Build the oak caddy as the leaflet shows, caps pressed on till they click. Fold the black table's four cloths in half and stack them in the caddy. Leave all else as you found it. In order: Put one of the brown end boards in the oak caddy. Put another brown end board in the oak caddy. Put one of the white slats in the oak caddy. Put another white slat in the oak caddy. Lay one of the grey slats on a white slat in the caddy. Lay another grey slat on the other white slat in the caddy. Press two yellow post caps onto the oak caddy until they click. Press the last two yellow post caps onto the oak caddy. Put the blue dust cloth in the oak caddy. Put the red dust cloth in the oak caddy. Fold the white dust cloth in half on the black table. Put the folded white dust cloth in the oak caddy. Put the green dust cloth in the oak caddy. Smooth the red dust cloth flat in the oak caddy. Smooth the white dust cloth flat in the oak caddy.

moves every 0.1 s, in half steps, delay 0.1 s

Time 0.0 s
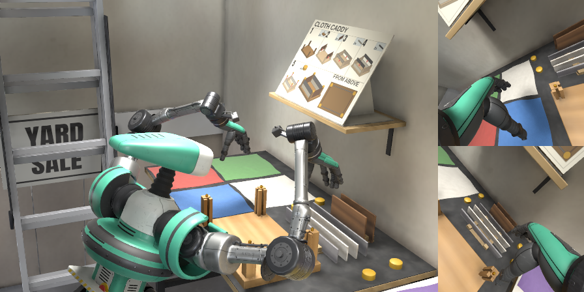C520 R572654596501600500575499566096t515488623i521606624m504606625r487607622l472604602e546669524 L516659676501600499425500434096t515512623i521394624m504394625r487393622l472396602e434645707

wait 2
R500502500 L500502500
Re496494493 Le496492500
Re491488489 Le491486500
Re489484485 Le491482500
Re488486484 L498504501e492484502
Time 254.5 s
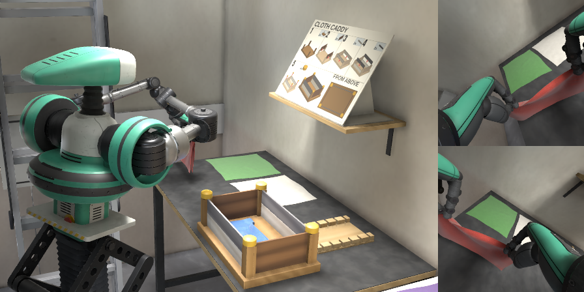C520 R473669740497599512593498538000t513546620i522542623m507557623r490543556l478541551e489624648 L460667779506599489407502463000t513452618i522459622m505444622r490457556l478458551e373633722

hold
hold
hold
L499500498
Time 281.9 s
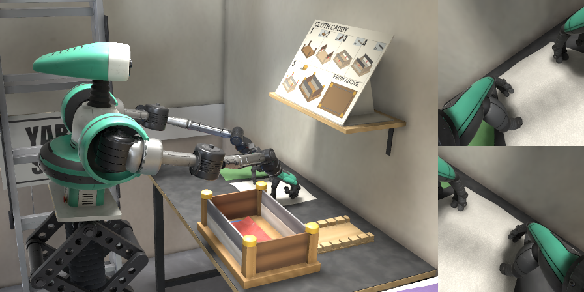C520 R564711703497599512593498538058t515510625i524583626m506583625r490540566l478539560e493645621 L549710740506599489408502462058t515490624i524417625m506417625r490460566l478461559e440645737

hold
Lm501499500
hold
R499510503
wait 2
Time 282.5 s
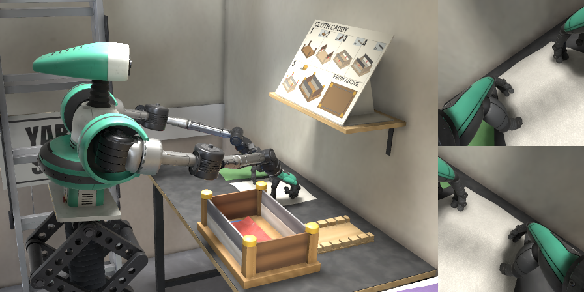C520 R564711703497599512593498537058t515510625i524583626m506583625r490540566l478539560e493645621 L549710740506599489408501462058t515489624i524417625m506417625r490460566l478461559e440645737

Rt501503500i500497500m500497500 Lt500497500i500503500m500502501
R500508500t501505500i500495500m500495500 Lt500495500i500505500m500505500
R500508500499500503500 L502510499
Ri500495500 L502510499499500503500i500505500m500505500
Rt500505500i500495500m500499500 Lt500499500i500505500m500505500
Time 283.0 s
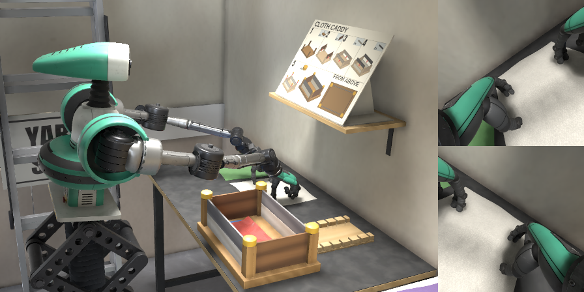C520 R564711703497599512593498538056t515511625i524580626m506583625r490540566l478539560e493645622 L549710740506599489408502462056t515489624i524420625m506417625r490460566l478461559e440645737

Rt500504500i500495500 Li500505500
Ri500494500 L499508498i500505500
Rt500505500i500494500 Li500505500m500505500
Ri500494500m500500501 Li500505500
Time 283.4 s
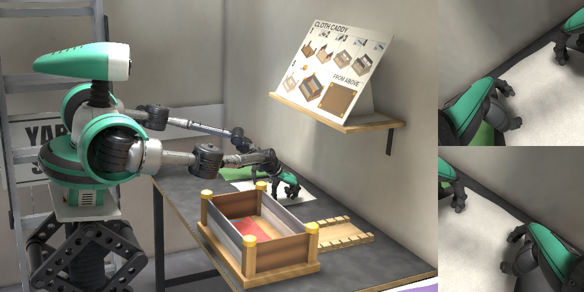C520 R564711703497599512593499537049t515514625i524573626m506583625r490540566l478539560e492645622 L549710740506599489408501462051t515489624i523427625m506419625r490460566l478461559e441645737

Ri500494500 L497510499i500505500
Rt500505500i500494500 Li500505500m500500501
Rt500505500i500494500 Li500505500
Rt500506500i500494500 Li500505500
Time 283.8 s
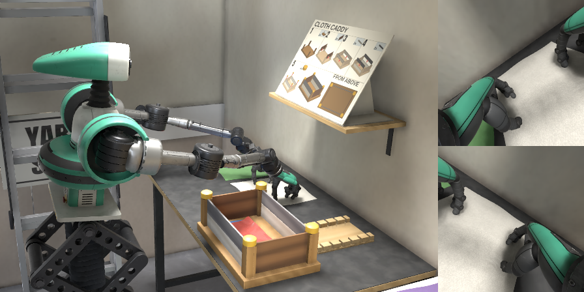C520 R564711703497599512593499537044t515515625i524565626m506583625r490540566l478539560e492645622 L549710740506599489408501462047t514489624i524433625m506420625r490460566l478461559e441645737

Ri500494500 Li500505500
R500508500t500507500i500494500 Li500505500
Ri500494500 Li500505500
Rt500508500i500493500 Li500506500
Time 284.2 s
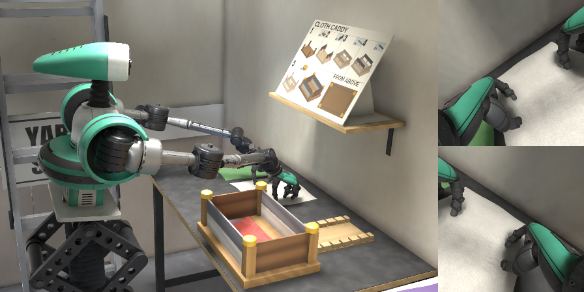C520 R563711703497599512593499537038t515518625i524558626m506584625r490540566l478539560e492645622 L549710740506599489408502462044t515488624i524439626m506419625r490460566l478461559e440645737

Rt500504499i500493499 Li500506500
Rt500503499i500493499 Li500506500
Rt501512497i499495498m500496499 Li500506500
Rt502526493i497491496m500489498r500501498l501501498 Li500506499
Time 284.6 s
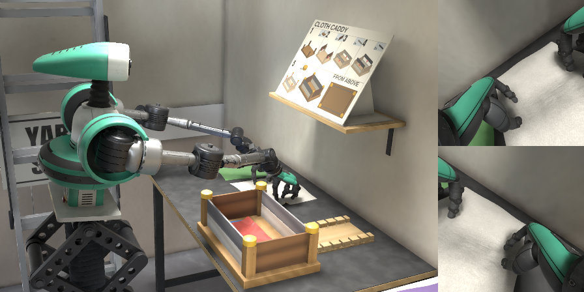C520 R563711703497599512593499537030t515521625i524550625m506583625r490540566l478539560e492645622 L549710740506599489408502462041t515488624i524446626m506419625r490460566l478461559e440645737

Rt504537486i495486492m500482496r500500497 Lt500497500i500504499m500501500
Rt504533485i495486492m500480495l501500497 Lt501481498i498507497m500508499r500500499l501500499
Ri495484492m500485496r500500497l501500497 Lt503466493i496512494m500515497r500500497l501500497
R500504500t505520490i493483492m500491498r500500497 Lt504456486i494517491m499522494
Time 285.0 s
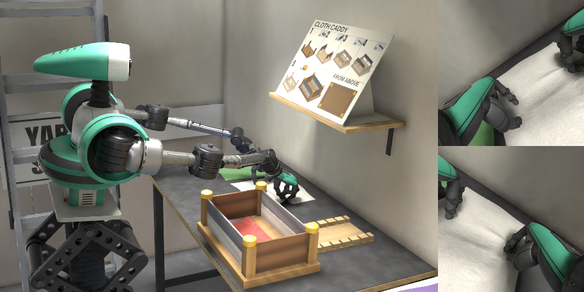C520 R563712703496599512593499538000t514546618i523546623m506568622r490540564l479540558e492646622 L549710740506599489408501462035t515487624i523453625m506420625r490460566l479461559e440645737

R500504500t505514493r500500497l500500498 Lt504467487i495515492m499520494r500500497
R500506500t506516493m499494499r500500497l500500498 Lt504471488m499513496r500500497l501499497
R498506501t506518491m499493498l500500498 Lm500508498
R498506501t507518491i495488493m500492498r500501497l500501498 Lt506483493i495512493m500508499r500500497
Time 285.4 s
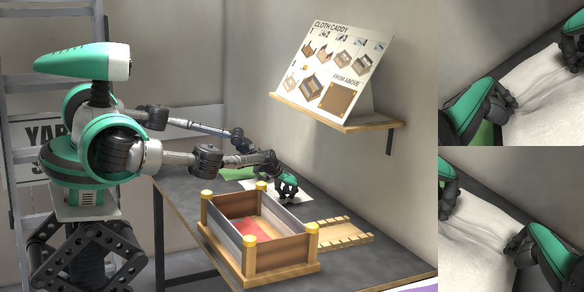C520 R564712703496599512593499537000t512552616i522541622m506562621r490540560l479540555e492646622 L549711740505599489407501462000t513454617i521459622m505441620r490460562l479461556e440646737

Rt507518490l500501498 L500508500t506483492m500509498r500500497l500500498
Rm500491497r500501498 Lt506482491m500510497l500500498
R498508501i495488493r500501499l500501499 Lt506481490i495512493r500499498
Rr500501499l500501499 Lm500510496l500499499
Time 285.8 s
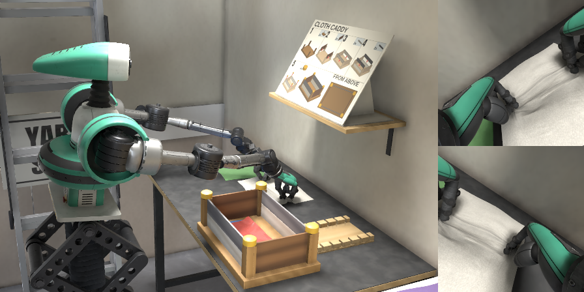C520 R564712703497599512593499537000t512553617i522541622m506562622r490541557l478541552e492646622 L549711740506599489408501462000t513454618i522459622m506442621r491460558l479460553e441646736

Lm500511496r499499499l500499499
Rt507518489r499501499 L498512501t506481490r499499499
Ll500499499
Rr500501499 Lr500499499
Lt506480490r500499499
L498510501
R498502501 L498504501t506480489r500498499
R498492501 L498496501m499512495
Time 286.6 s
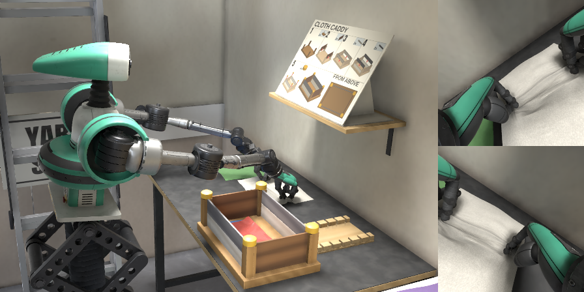C520 R564712703497599512593499537000t512553617i522541622m506562622r490543556l478542551e492646622 L549711740506599489407501462000t513453619i522458623m506442622r490458556l478458551e441646736

R500478500 L499482503
R500466500m500491496 L498468501
R498456501t507518490 L498456501t506488495i496509495m500505498
R500452500 L498452501t505489495
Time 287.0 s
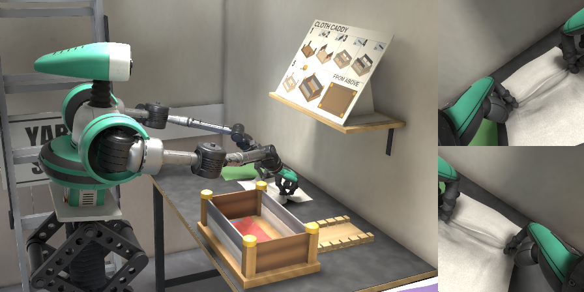C520 R563707704496599512593499538000t512554617i522541622m506562622r490543556l478542551e494644620 L549706740505599489408500462000t513451618i522459622m506446622r490457556l478458551e440644738

R500454500 L500454500t502512506i502495502m501496503r500503510l501502509
R500472500t507518489 L502472499t502509506i501494502m500500503
L500492500i501493502m500501502l500502507
R500498500m499491496 Lt503504504m500504501
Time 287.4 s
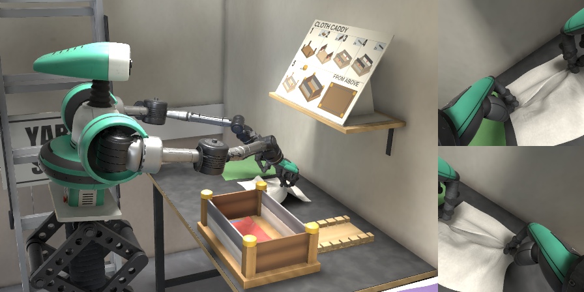C520 R563699703496599512593499537000t512554617i522541622m506562622r490543556l478542551e496640617 L549698740505599489408500462000t512455622i523454624m506443625r490460565l479461559e439641740

Lt503500502m500505500r500500501
Lt502498500i499500500m500501499
Lt503482493i497508497m499508496r500500499l501499498
Lm499508495r500500498
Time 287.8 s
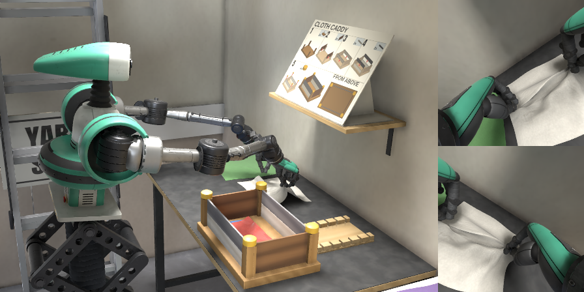C520 R564699703496599512593499538000t512554617i522541622m505562622r490543556l478542551e496640617 L549698740505599489407500462000t514457624i524450625m506447625r490460566l478461560e439641740

Lt502490495i499504498m500504497l501500498
Lt502508500i501488502m501490501l500501500
Lt501524502i502479501m501482501r500500502l500500502
Lt501527502i501476500m500478501l500500502
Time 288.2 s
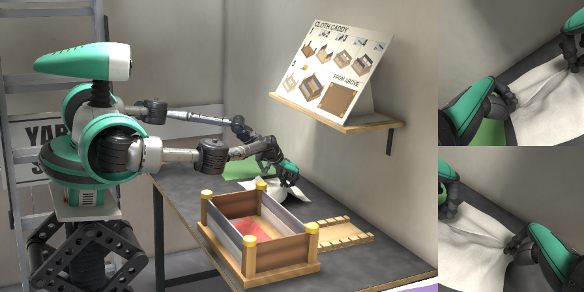C520 R564699703496599512593499538000t512554617i522541622m505562622r490543556l478542551e496640617 L549698740505599489407500462000t515458623i524445626m506443624r490460564l479461558e439641740

Li499484499
Li499492499m500492500
Li499497500
hold
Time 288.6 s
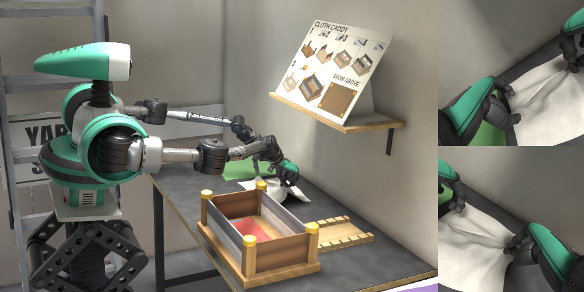C520 R564699703496599512593499538000t512554617i522541622m505562622r490543556l478542551e496640617 L549698740505599489407500462043t515482625i524425625m506424625r490460566l479461560e439641740

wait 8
L500502500
L500506500
L497510499
L497516499
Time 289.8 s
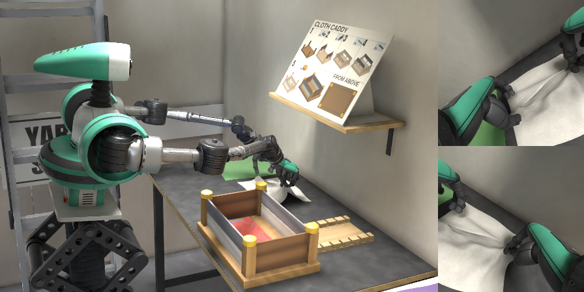C520 R564699703496599512593499538000t512554617i522541622m505562622r490543556l478542551e496640617 L549699740505599489407500462044t515483625i524424626m506424625r490460566l479461560e439641740

L498520501
L500522500
L500522500
L498524501
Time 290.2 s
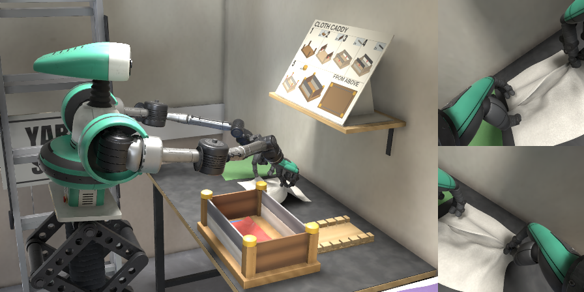C520 R564699703496599512593499538000t512554617i522541622m505562622r490543556l478542551e496640617 L549703740505599489408500462044t515483625i524424626m506424625r490460566l479461560e439643739

L498522501502500499500
L498518501
L500512500
L500508500
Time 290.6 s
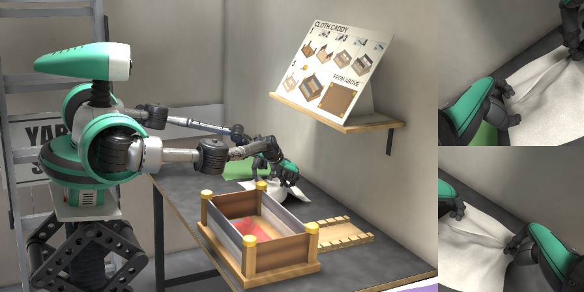C520 R564699703496599512593499538000t512554617i522541622m505562622r490543556l478542551e496640617 L549708740505599489407501462044t515483625i524424626m506424625r490460566l479461560e440645738

hold
hold
hold
L499502498
L499504498
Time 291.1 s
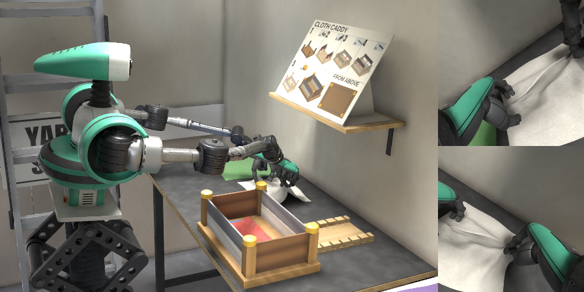C520 R564699703496599512593499538000t512554617i522541622m505562622r490543556l478542551e496640617 L549709740505599490407501462044t515483625i524424626m506424625r490460566l479461560e440646737

L499506498
L500508500
L500508500
L499508498
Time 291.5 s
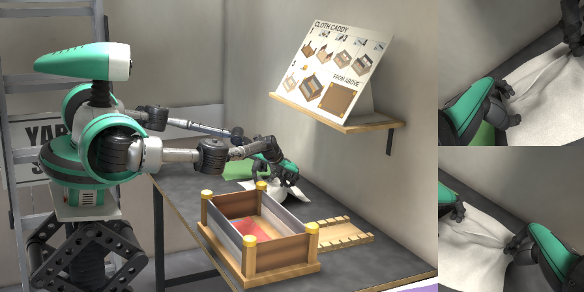C520 R563699703496599512593499538000t512554617i522541622m505562622r490543556l478542551e496640617 L549710740505599490407501462044t515483625i524424626m506424625r490460566l479461560e440646737

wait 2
L500510500
hold
Lm500499501
hold
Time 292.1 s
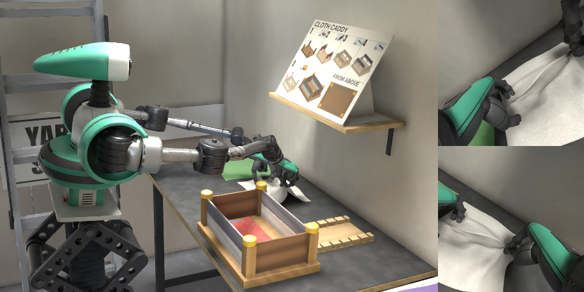C520 R563699703496599512593499538000t512554617i522541622m505562622r490543556l478542551e496640617 L549710740505599490408501462044t515483625i524424626m506424625r490460566l479461560e440646737

hold
Lt500495500i500504500m500503501
L499508498t500494500i500506500m500505500
L499508498498502501500
Lt500494500i500506500m500506500
L497506499t500494500i500506500
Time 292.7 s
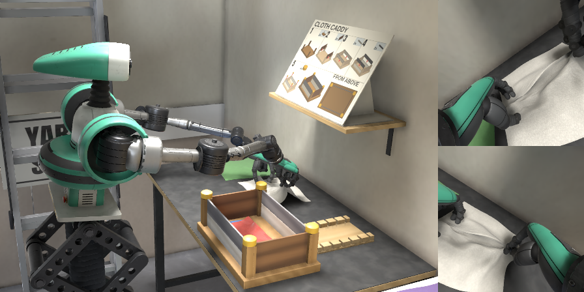C520 R563699703496599512593499538000t512554617i522541622m505562622r490543556l478542551e496640617 L549710740506599489407501463038t515481625i524429626m506426625r490460566l479461560e440646737

R500500500 Li500506500
Lt500494500i500506500m500506500
Lt500494500i500506500
L496508497t500494500i500506500m500506500
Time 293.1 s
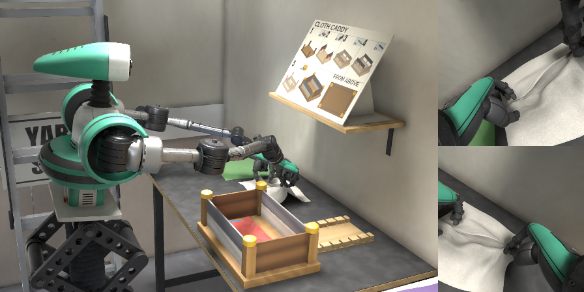C520 R563699703496599512593499538000t512554617i522541622m505562622r490543556l478542551e496640617 L549710740506599489407501463027t515474625i524437626m506427626r490460566l479461560e440646737

Lt500494499i500506499m500507499
L496508497t500494500i500506500m500507499
Lt500495500i500506500m500507499
Lt500496500i500505500m500507499
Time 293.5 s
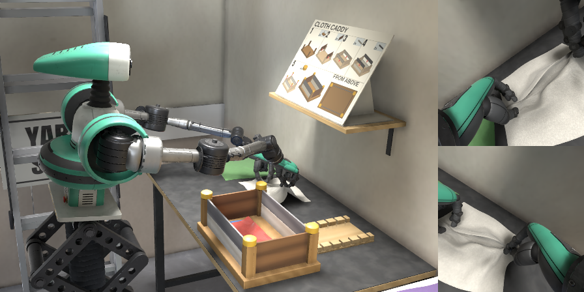C520 R563699703496599512593499538000t512554617i522541622m505562622r490543556l478542551e496640617 L549710740506599489407502463015t515467625i524444626m506430626r490460566l479461560e440646737

Lt500495499i500507499
Lt500494500i500507499m500506500
Li499507499m500506500
Lt500494499
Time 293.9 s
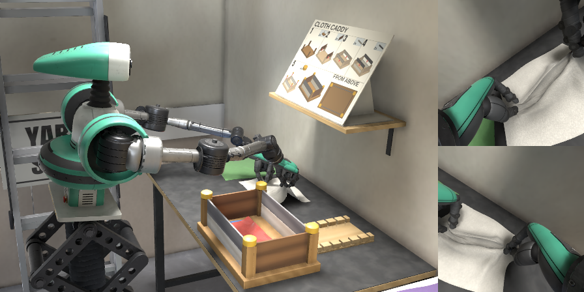C520 R563699703496599512593499538000t512554617i522541622m505562622r490543556l478542551e496640617 L549710740506599489407501463008t515464625i525448626m507434626r490460566l479461560e440646737

Lt500497499m500507499
Li499502499m499507499
hold
Lm499507499
Lt501484495i498506498m500506497r500500499
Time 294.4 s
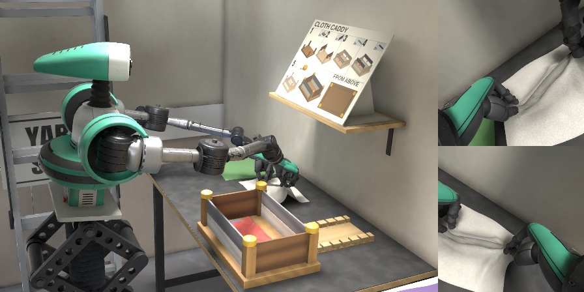C520 R563699703496599512593499538000t512554617i522541622m505562622r490543556l478542551e496640617 L549710740506599489407501463006t515466626i524451625m506438626r490460566l479461560e440646737

Lt503470488i496513495m499512494r500500497l500500498
Lt505457477i493519490m499517490
L498508501t506457477i492520490r500500497l501500497
Lr500500497
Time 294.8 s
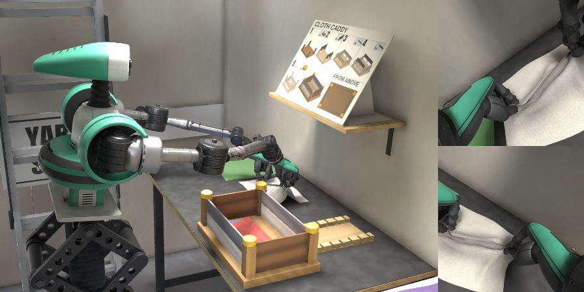C520 R563699703496599512593499538000t512554617i522541622m505562622r490543556l478542551e496640617 L549710740505599489407501463000t515462625i526451625m506445623r490460564l479461558e440646737

Lm499513493r500500497l501499497
Lt506458476r500500497
Li491521489r500500497l500500498
Lm497514492l500500498
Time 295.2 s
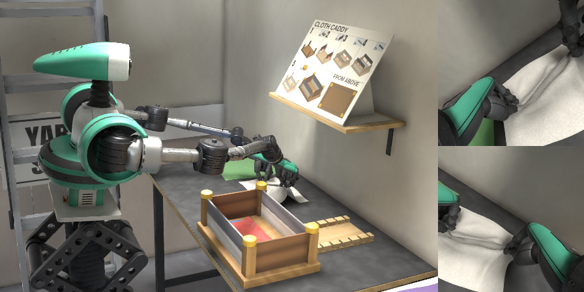C520 R563699703496599512593499538000t512554617i522541622m505562622r490543556l478542551e496640617 L549710740505599489407501463000t515462625i525451625m508445623r490460560l479460555e440646737

Lr500499497l500500498
Lt506457476l500499498
hold
L501500502r499499499l500499499
Ll500499499
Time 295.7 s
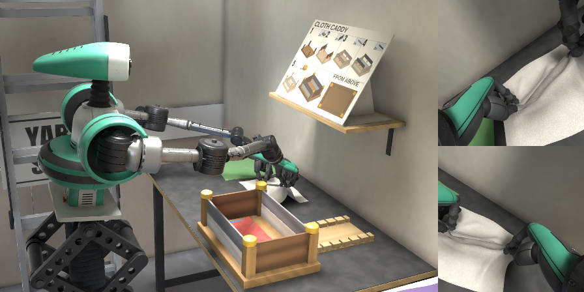C520 R563699703496599512593499538000t512554617i522541622m505562622r490543556l478542551e496640617 L549710740505599489407501463000t515462625i525451625m508445623r490459557l479459552e440646737

L501496502t506458477i491521489m497514493r499499499
L498486501t504465483i493518492m497511495r500499499l500499499
L498478501502498499500r500498499
L499476503t503472489i494515494m496507497
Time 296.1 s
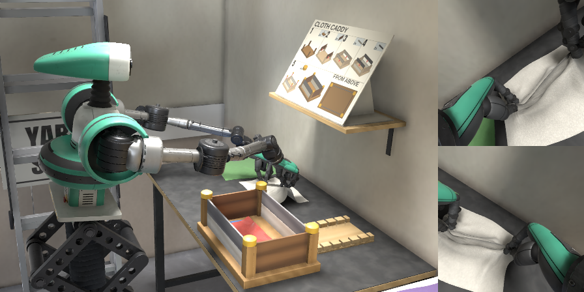C520 R564700703496599512593499538000t512554617i522541622m505562622r490543556l478542551e496640617 L549709740505599489407500463000t515461625i525450626m509446623r490458556l478458551e440646737

L499474503t503477491i496512495m498505498
L499472503
L498472501
L498476501
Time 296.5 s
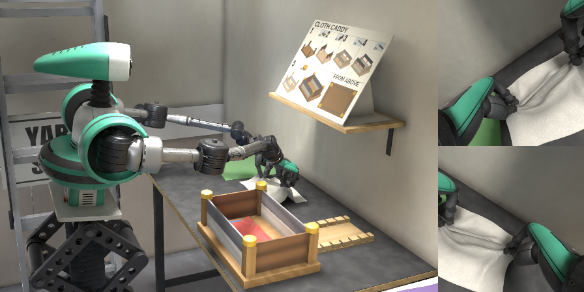C520 R564699703496599512593499538000t512554617i522541622m505562622r490543556l478542551e496640617 L549704741506599489408501462000t513461625i524451625m506445624r490456555l478458550e439644739

L498482501i497512495
L500488500
L500492500
hold
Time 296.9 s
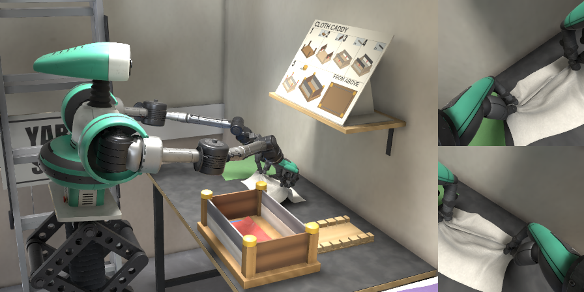C520 R563699703496599512593499538000t512554617i522541622m505562622r490543556l478542551e496640617 L548700741505599489407501462000t512461625i523451625m506445624r490456555l478458550e438642740

hold
R500494500 L500492500
R500488500 L500486500
R500480500 L500480500
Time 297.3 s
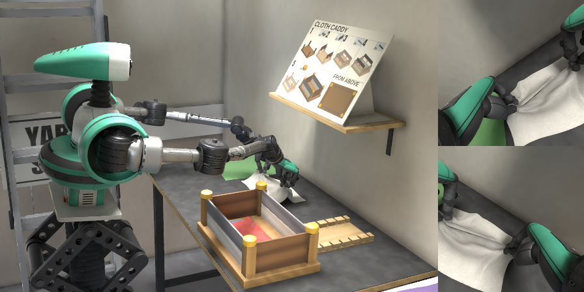C520 R563699703496599512593499538000t512554617i522541622m505562622r490543556l478542551e496640617 L548699741505599489407501462000t512462625i524451625m506445624r490456555l478458550e438642740

R499474498 L498474501
R499468498 L498468501
R499466498 L500466500
R500466500 L500466500
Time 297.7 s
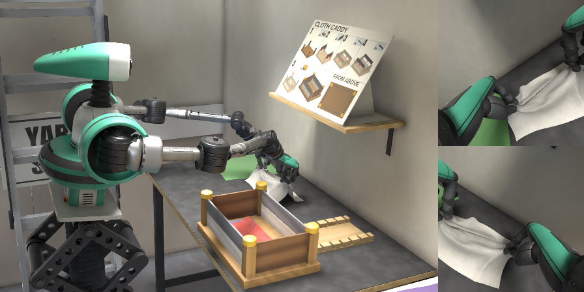C520 R563694703496599512593499538000t512554617i522541622m505562622r490543556l478542551e497637616 L548693741506599489407501462000t512461625i524451625m506445624r490456555l478458550e438640741

R497466499 L499466498
R497466499 L496466497e497480506
R496466497 L495464498
R493466495 L492464498
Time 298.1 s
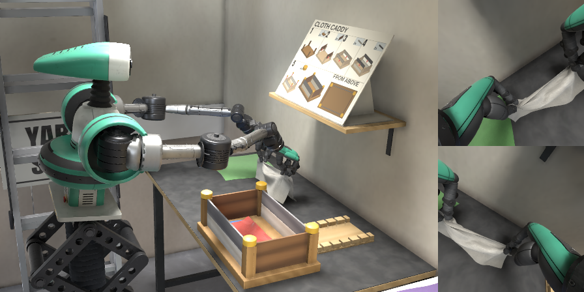C520 R563686703496599512593499538000t512554617i522541622m505562622r490543556l478542551e498634615 L548686740505599489407501462000t512461625i524451625m506445624r490456555l478458550e438637742

R491468496 L491468496
R489468497 L491466496
R488468495 L488466495500498500500
R487468493 L485468494
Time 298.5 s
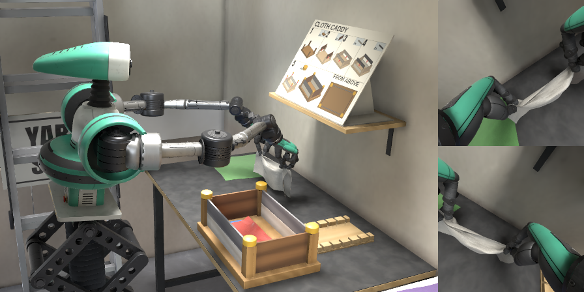C520 R561679703496599512593499538000t512554617i522541622m505562622r490543556l478542551e500631612 L546679740506599490407501462000t512461625i524451625m506445624r490456555l478458550e436634744

R485468494 L487468493
R488474495 L488472495
R491478496 L491478496
R494484497 L494484497
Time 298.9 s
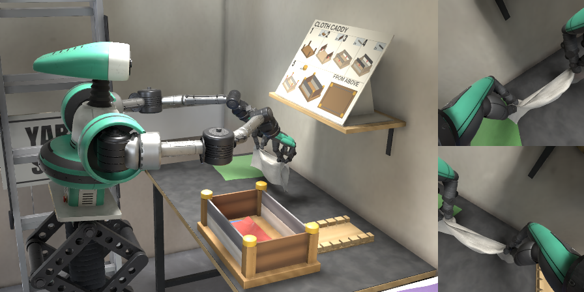C520 R559673701496599512593499538000t512554617i522541622m505562622r490543556l478542551e501628609 L544672739506599490408501461000t512461625i524451625m506445624r490456555l478458550e434631746

R496490497 L497490499
L497494499
hold
L500498500
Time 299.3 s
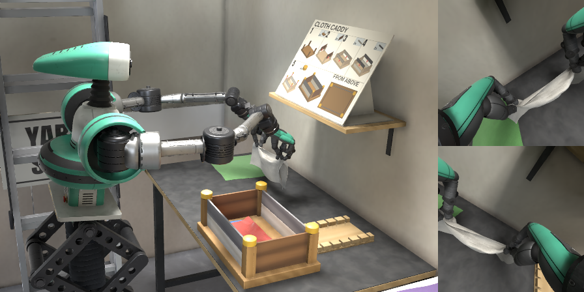C520 R558671701496599512593499538000t512554617i522541622m505562622r490543556l478542551e501627608 L543670738506599490408501462000t512462625i524451625m506445624r490456555l478458550e433631747

hold
hold
hold
hold
hold
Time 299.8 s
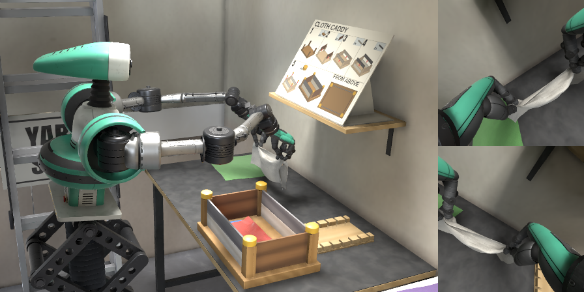C520 R558671701496599512593499538000t512554617i522541622m505562622r490543556l478542551e501627608 L543670738506599490408501462000t512462625i524451625m506445624r490456555l478458550e433631747

hold
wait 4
R494492497 L494494497
R487484493 L487486493
R480476488 L478476489
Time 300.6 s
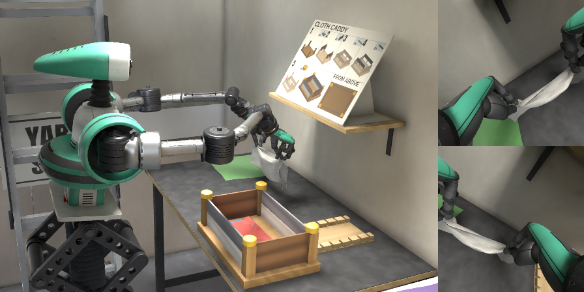C520 R557670701496599512593499538000t512554617i522541622m505562622r490543556l478542551e501627607 L542669738505599490408501462000t512462625i524451625m506445624r490456555l478458550e433630747

R471470484 L471470484
R467464482 L467464482498502501500e478480517
R464460481 L464462481
R463460479499500503500 L464460481t505475490i496512495m500507497
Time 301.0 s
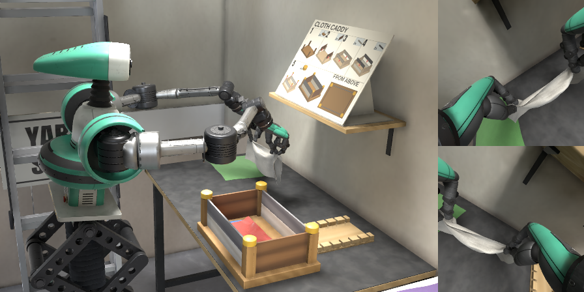C520 R551663697497599512593499538000t512554617i522541622m505562622r490543556l478542551e503624601 L536662734506599489407501462000t512462625i524451625m506445624r490456555l478458550e429628750

R463460479 L464460481
R464460481 L464460481t505476491i497512495m500506497
R464460481 L463462479499500503500t506475490i498514494
R464462477 L465462474t506477492i499513495
